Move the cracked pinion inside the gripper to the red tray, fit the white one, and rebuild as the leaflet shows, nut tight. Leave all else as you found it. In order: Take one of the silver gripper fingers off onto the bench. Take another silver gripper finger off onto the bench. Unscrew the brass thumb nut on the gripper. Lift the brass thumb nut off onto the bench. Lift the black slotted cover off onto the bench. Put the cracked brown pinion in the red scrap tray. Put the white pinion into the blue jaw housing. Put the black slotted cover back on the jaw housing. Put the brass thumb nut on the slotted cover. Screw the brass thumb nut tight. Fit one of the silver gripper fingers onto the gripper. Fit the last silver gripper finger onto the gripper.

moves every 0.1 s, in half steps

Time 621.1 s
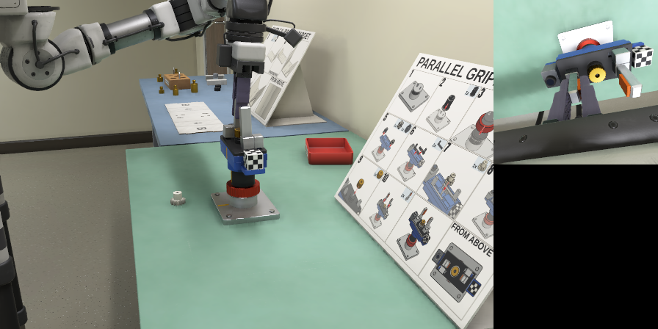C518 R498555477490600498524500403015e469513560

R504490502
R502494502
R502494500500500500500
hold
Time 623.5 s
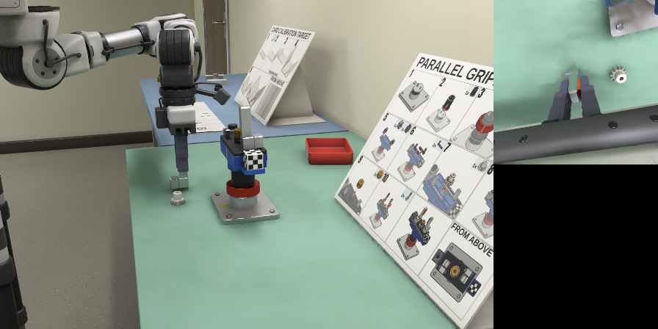C518 R469586494500600501524501403014e455526583

R500510500
R500508500
R500506500
hold
hold
R500500500
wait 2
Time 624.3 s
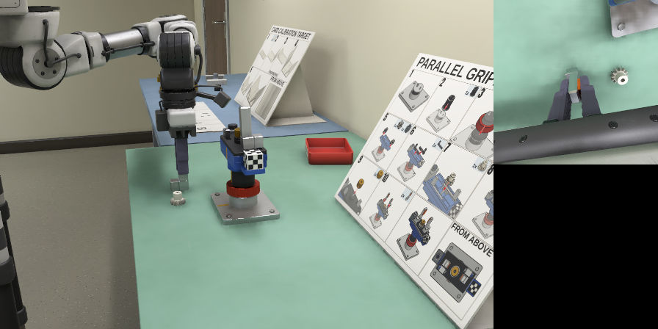C518 R469587495500600501524501403014e455526583

hold
R500500500500500500520
hold
hold
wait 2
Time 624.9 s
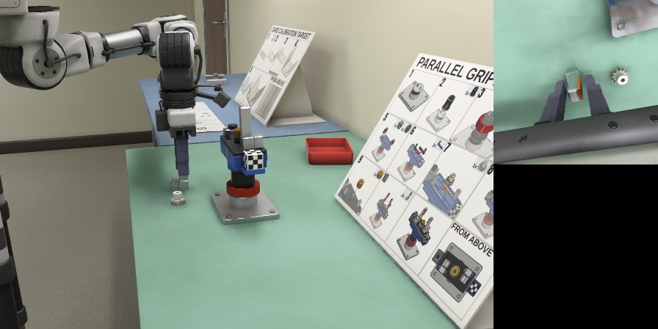C518 R469587495500600500524501403034e455526583

hold
hold
hold
R500474500
R502444498
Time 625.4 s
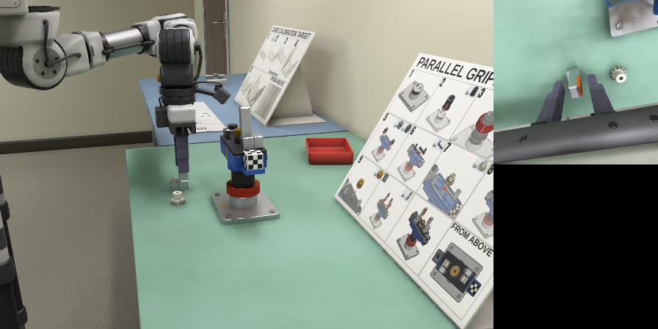C518 R469585495500600501524501403034e455525583

R507418491
R514410484
R527410471
R540416458
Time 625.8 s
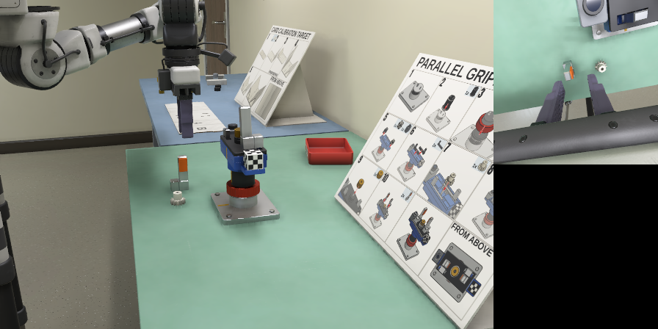C518 R473565490500600500524500403034e456516579

R547422449
R550426444
R552430442
R554432440
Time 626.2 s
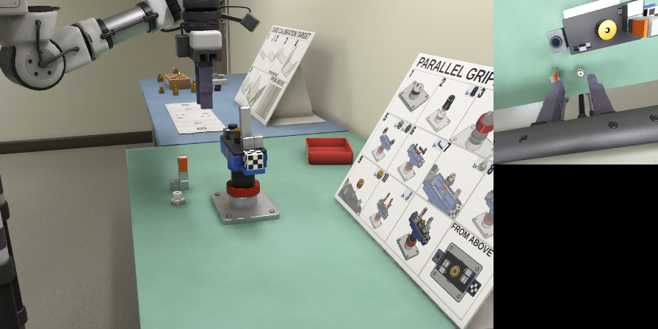C518 R484549478500600500524500403034e464508566

R556436438
R558444438
R558464439
R552486444
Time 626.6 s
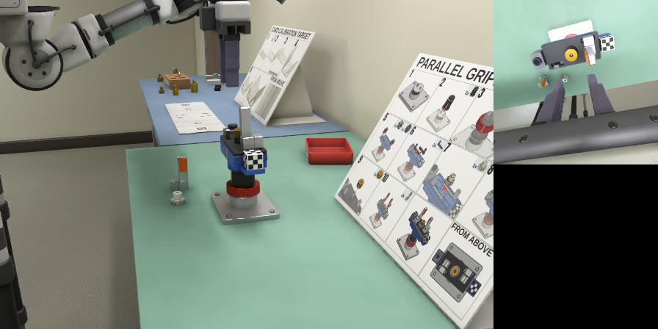C518 R496539465499600500524501403034e470502551

R538512460
R524530475
R511526491
R504512498
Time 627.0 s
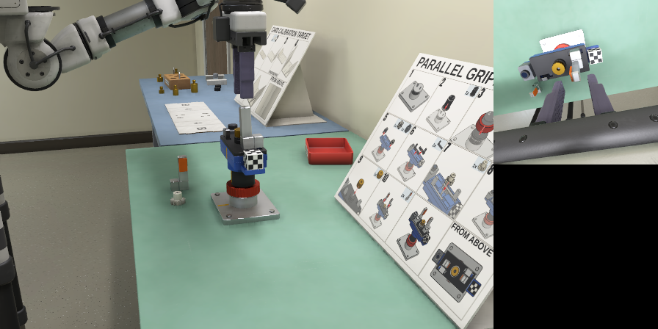C518 R501543461500600500524500403034e473503544

hold
hold
R500520500500500498500
R502540500500500496500
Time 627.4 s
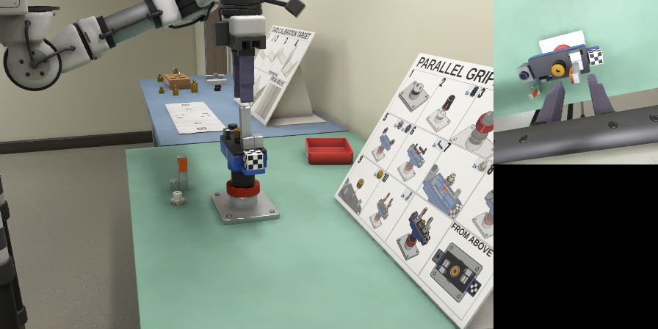C518 R500546461501600500524500403034e473504545

R502550500502500496500
R502544502502500496500
R500536500
R500526500
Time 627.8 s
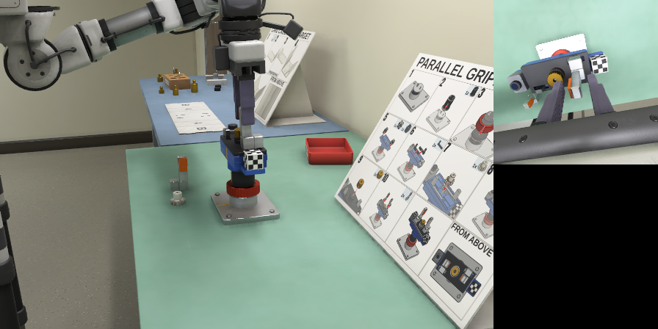C518 R501554461503600501524500403034e474508546

R500516500
hold
hold
R500500500500500500466
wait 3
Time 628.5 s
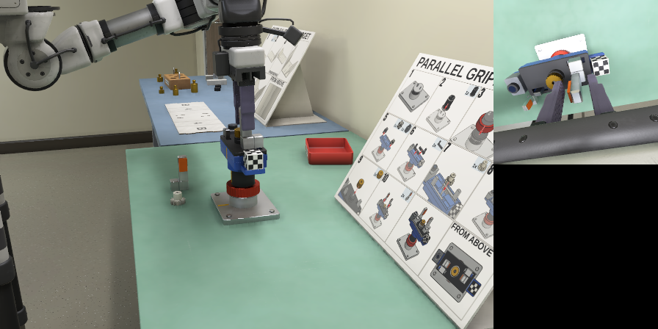C518 R501556461503600501524500403034e474509546

hold
hold
hold
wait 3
R498498500500500496500
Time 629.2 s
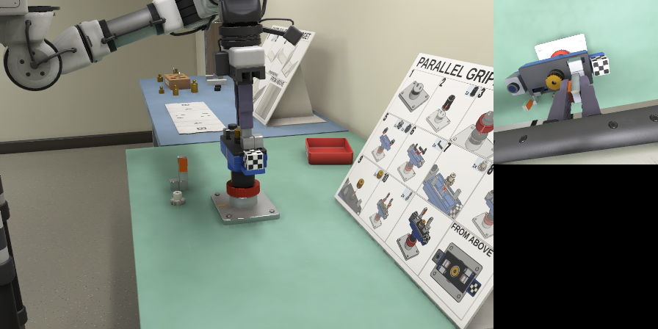C518 R501556461503600501524500403014e474509546

R498496500501500490500
R496496498503500488500
R496494498503500490500
R498492498503500492500
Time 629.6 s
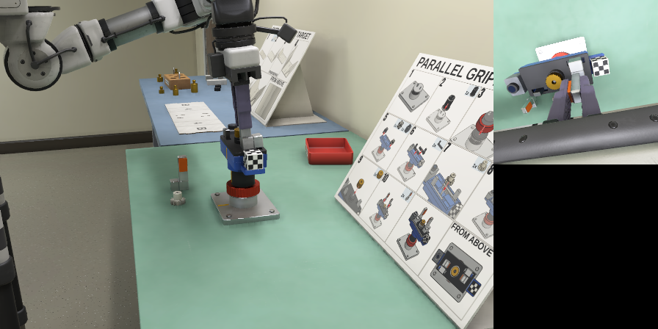C518 R501556461509600502524499403015e474507547

R498488498
R496486498
R498490500
hold
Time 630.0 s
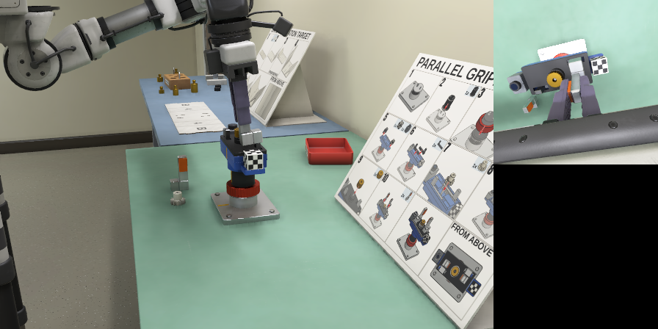C518 R500554461512599503524500403014e473505546

R498498500
hold
hold
R498486500
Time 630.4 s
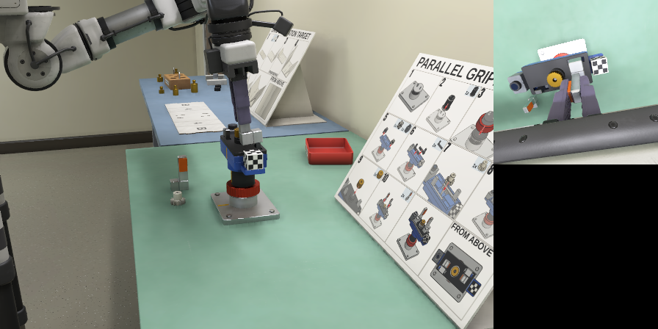C518 R500554461512599503524500403014e473505546

R494470499
R483462488500500502500
R471468475498500502500
R454488461498500504500
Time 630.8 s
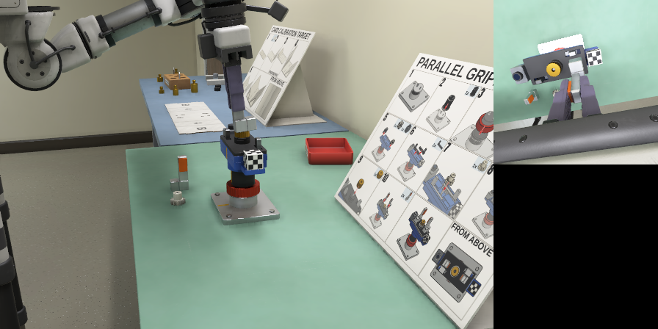C518 R497547458511599502524500403014e473502544

R439514452499500506500
R436544450499500506500
R445568456499500506500
R456582464499500508500
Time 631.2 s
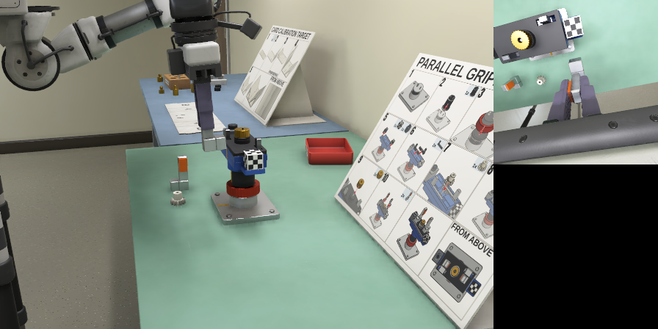C518 R485555448507600502524500403014e475505537

R463586472499500508500
R472586479499500506500
R480584486498500504500
R489574493498500504500
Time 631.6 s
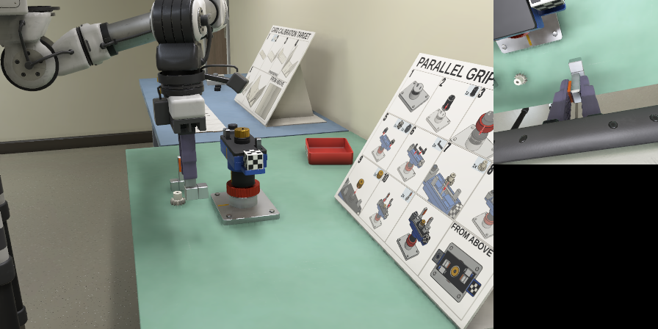C518 R479571444503600501524501403014e479513533

R493562495498500504500
R496548496
R500536498
R500524502
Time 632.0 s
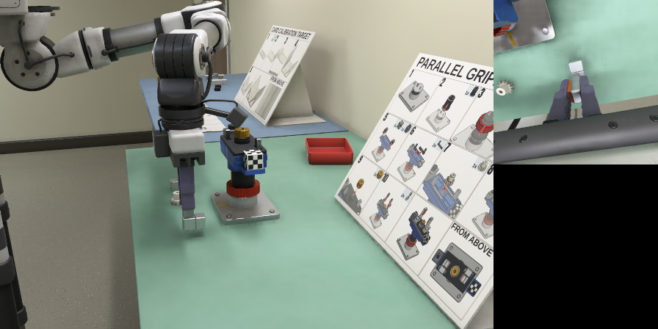C518 R478584443500600501524501403014e480519532

R500514500
R500510500
R500508500
hold
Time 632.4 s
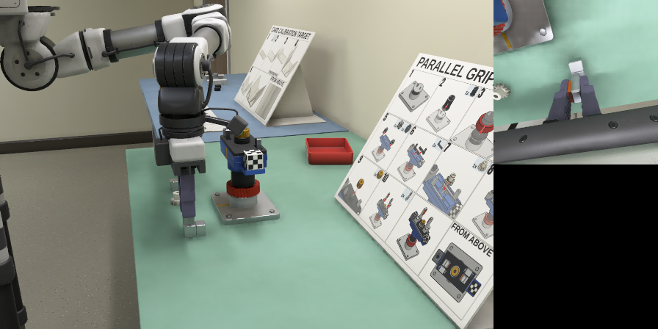C518 R478587443500600500524500403014e480520532

R500504500
hold
hold
R500500500
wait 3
R500500500500500500520
hold
hold
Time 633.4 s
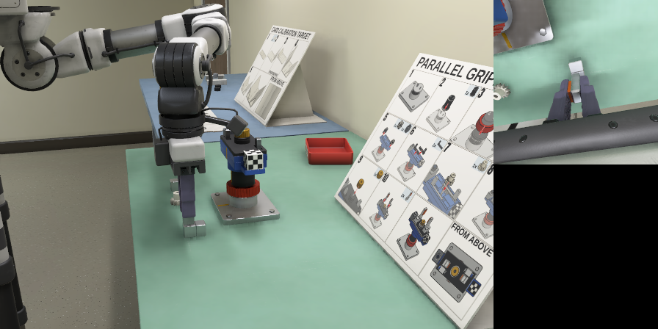C518 R478587443501600501524500403015e480520532

hold
hold
hold
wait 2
R500474500
